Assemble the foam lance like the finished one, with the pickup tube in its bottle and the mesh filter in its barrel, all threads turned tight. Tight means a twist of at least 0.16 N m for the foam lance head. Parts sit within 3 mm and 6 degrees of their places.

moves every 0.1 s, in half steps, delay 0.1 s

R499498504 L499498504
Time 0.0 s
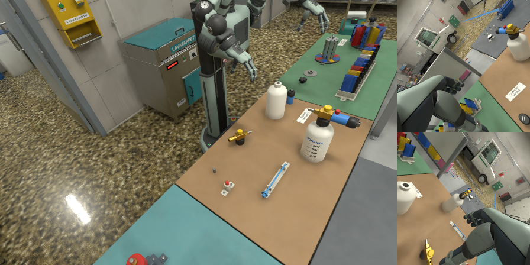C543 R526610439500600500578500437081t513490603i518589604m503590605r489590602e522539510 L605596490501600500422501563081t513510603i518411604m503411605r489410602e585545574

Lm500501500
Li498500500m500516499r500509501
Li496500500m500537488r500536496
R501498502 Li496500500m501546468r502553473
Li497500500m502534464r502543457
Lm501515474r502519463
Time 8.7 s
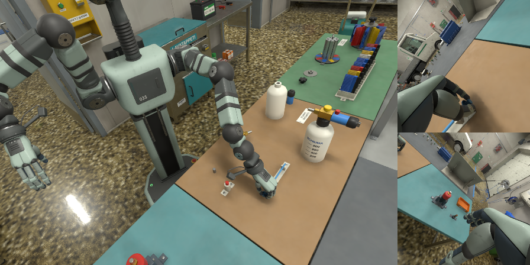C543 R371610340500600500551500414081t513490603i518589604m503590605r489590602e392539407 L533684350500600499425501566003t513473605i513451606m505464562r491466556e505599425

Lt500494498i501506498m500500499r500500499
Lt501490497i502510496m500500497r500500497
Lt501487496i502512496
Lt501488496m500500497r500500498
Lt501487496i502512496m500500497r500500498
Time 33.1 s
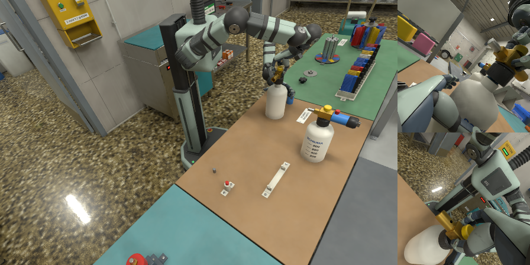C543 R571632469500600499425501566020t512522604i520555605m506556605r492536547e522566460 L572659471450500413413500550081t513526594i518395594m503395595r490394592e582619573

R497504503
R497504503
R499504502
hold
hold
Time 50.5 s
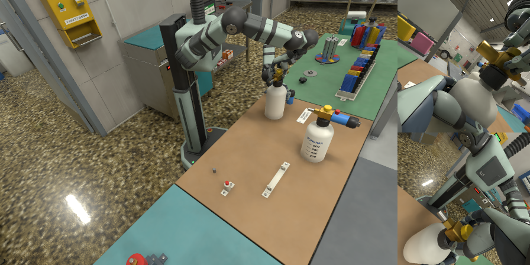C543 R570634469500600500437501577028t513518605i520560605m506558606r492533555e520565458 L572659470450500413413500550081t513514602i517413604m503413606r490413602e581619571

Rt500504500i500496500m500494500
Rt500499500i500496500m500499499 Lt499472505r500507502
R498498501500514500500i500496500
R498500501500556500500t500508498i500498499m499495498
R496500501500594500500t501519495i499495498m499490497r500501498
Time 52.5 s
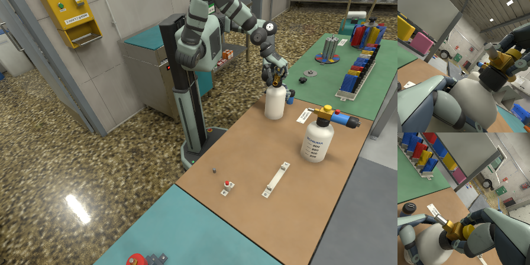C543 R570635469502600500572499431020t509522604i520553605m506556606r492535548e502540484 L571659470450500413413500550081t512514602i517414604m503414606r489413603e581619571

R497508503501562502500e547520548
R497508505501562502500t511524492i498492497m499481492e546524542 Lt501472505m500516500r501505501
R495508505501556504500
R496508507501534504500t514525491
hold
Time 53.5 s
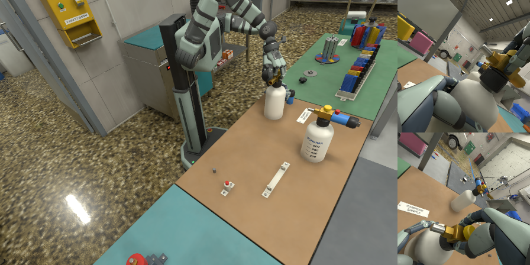C543 R570635468502600499529498404020t506522604i520552604m509557606r492536547e509544492 L572659470449500414414501551081t512514602i518415605m503415606r490414603e581619572

R498500507503462503500t502504499i500498499m499497499
R500498506502466501500t497500500i500499500m501500500
R500498506502480501500t497500500i500499500m501500500
Rt497499500i499499500m501501500 Lt503472505r500503501
R498500507501498502500i499499499
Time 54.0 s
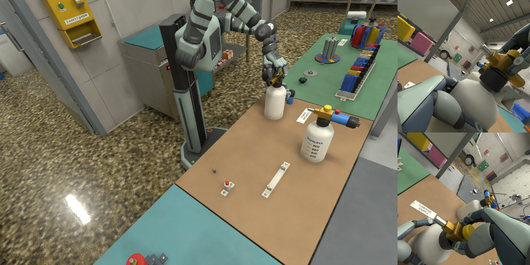C543 R570635468501600500552499414023t506521604i520555605m509558606r492536547e505541488 L572659470450500413413501550081t512513602i518415605m503415606r490414603e581619572

Rt500496499i500502499m501503499
Rt503494500i500507500m499507499r500499503
Rt505493501i500510500m498508499r500499504
Rt505496501i499510500m498504500r500500505
Ri500503500m497500500r500499505
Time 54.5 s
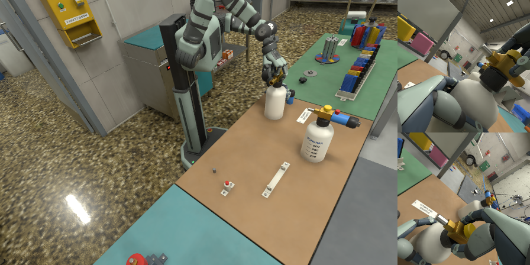C543 R570635469500600500552500415039t509514604i520564605m508567605r492535550e505541488 L572659470450500413413501550081t513513602i518414605m503415606r490414604e581619571

R498476501t502500500r500499504
R498446501i500498500r500499503
R500428492501504498500t501500500
R503430479503512497500t501501500m500499500
R498448453508522498500t501504500i500496500m500495500
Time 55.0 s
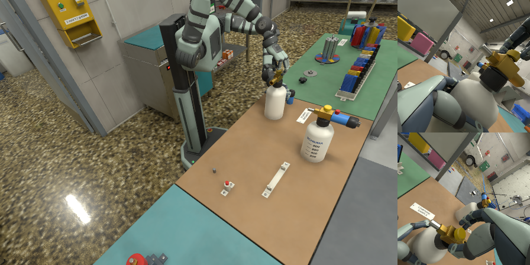C543 R570624468501600501550500414039t512514605i520565605m506566605r492534555e498538488 L572659470450500413413501550081t513513602i518414605m503415606r490414604e581619571

R488470429512530497500t501505500i500495500m500495500
R470494417512536497500t500505500m500495500
R456514416512538497500t500501500i500501500m500499500
R447526423512538497500t500507499i500497500m499496499r500500499
R444532428510538497500t500501500i500499500m500499500r500500501 Lt500472505i499511502r500503500
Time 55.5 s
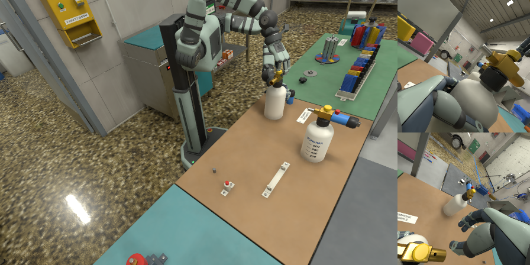C543 R564621449505599510523509403030t513519605i520562605m506560605r492534555e494538477 L572659470450500413413501550081t513513602i518414605m503415606r490414604e581619571

R441536433508538498500t500505499i500498500m500497499r499500500
R438540436506538500500t500498500m500501500r500500501
R436544438506538500500i500499500
R435544440506538500500
R434546443504538501500
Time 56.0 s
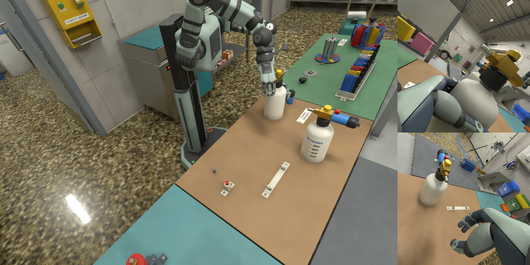C543 R547633429511598516485517403026t513520604i520559605m505559605r492534556e492542464 L572659470450500413413501550081t513513602i517414604m503414606r489414603e581619571

R432546443502538501500
R432546443503540503500
R430546446501540504500
R428548446500538506500
R426548447500538506500
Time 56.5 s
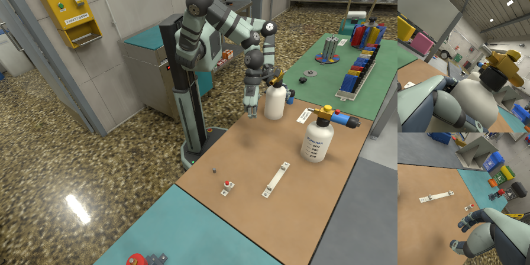C543 R531645416513598514454518413027t513520604i520559605m505559605r492534556e491548453 L572659470450500413413501550081t513513602i517414604m503414606r489414603e581619571

R427548449500538506500
R425546449498538507500 Lt499472505r501504501
R423546450496538509500
R421546450496538509500
R421544450494536510500
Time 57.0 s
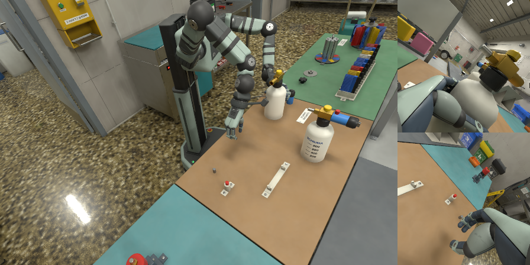C543 R509659400510599508423512437027t513520604i520559605m505559605r492534556e492557442 L572659470450500413413501550081t513513602i517414604m503414606r490414603e581619571

R419540451494536510500
R423534456493534512500
R430528460493530512500
R447520470494522508500
R464512480497514505500
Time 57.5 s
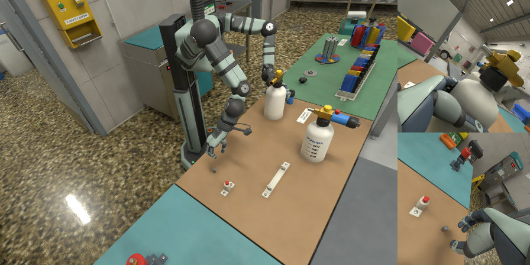C543 R489669387501600501408502462027t513520604i520559605m505559605r492534556e492568434 L572659470450500413413500550081t513513602i517414604m503414606r490414603e581619572

R481504490499506502500
hold
hold
hold
Lt498472505i500511503m501517500r500504501
hold
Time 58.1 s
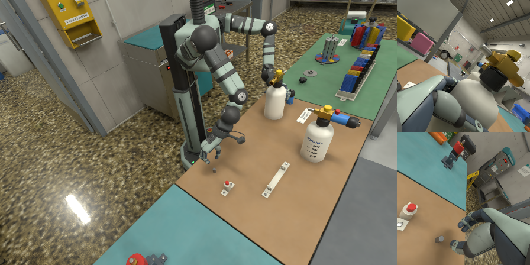C543 R487669386500600500407500464027t513520604i520559605m505559605r492534556e492569433 L572659470450500413413500550081t513513602i517413605m503414606r490414603e581619572

R501498504
hold
hold
hold
R499524502
R500548500498502501500
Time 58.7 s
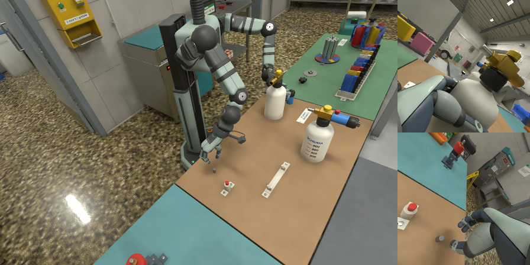C543 R487671386500600500407500464027t513520604i520559605m505559605r492534556e493570433 L572659470450500413413500550081t512513602i517413605m503414606r490414603e581619572

R501560498
R502558499t500501500i500499500m500499500
R501544502t500504500i500496500m500496500
R499528502
R499512502t500504500i500496500m500496500
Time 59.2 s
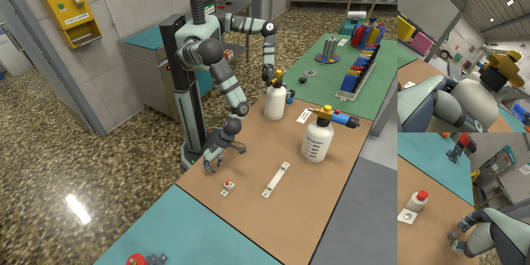C543 R488684386500600500406500465022t513522604i520557605m505557605r492534556e497581429 L572659470450500413413500550081t512513602i518413605m503414606r490414603e581619572

Rt500503500i500496500m500496500
Rt500503500i500496500m500496500
Rt500503500i500496500m500495500
Rt500503500i500496500m500495500
Rt500503500i500496500m500495500 Lt500472505r500503501
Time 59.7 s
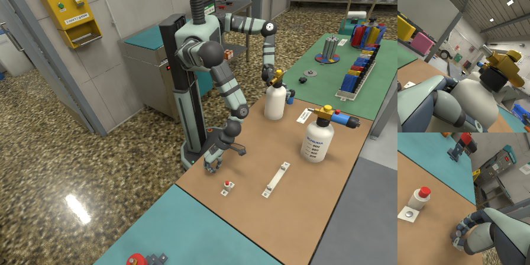C543 R488685386500600500406500465011t513527604i520551605m505550605r492534556e497581429 L572659470450500413413500550081t512513602i518413605m503414606r490414603e581619572

Rt500504500i500495500m500495500
Rt499500500i500499500m500499500
R499494502t500505499i499498499m500499499r500500499
R501468502t501510497i499497498m500497498r500500497
R505440503501500498500t501512496i499495498m500496497
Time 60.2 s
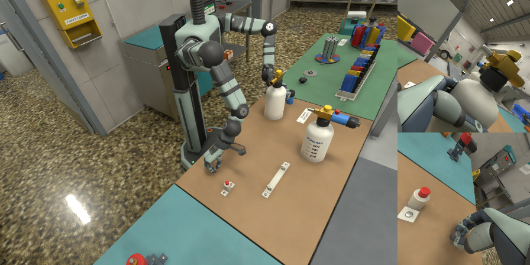C543 R488684386500600500406500465008t513527605i520549605m505547605r492534555e496579429 L572659470450500413413500550081t512513602i518413605m503414606r490413603e581619572

R523428509506502484500r500500497
R541432514511504472500i499493498m499494498e446448508
R558446518514506465500r500500498
R568460522516506465500t501506498i499494498m500496499r500500498
R573468527516506465500r500500498
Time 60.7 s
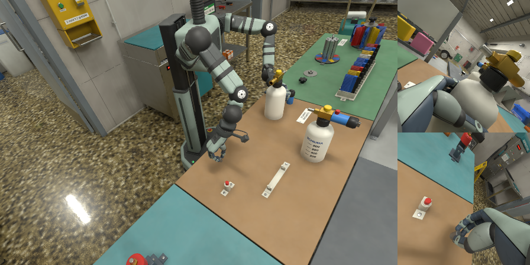C543 R499668388521598508408522469005t513529604i520549605m505546605r492534551e484567432 L572659470450500413413501550081t512513602i518413605m503414606r490413603e581619571

R574472530516506467500t501507498m500498499r500500498
R574478532518506466500r500501498
R573482535520506466500
R572484537521506468500
R570482540523506469500
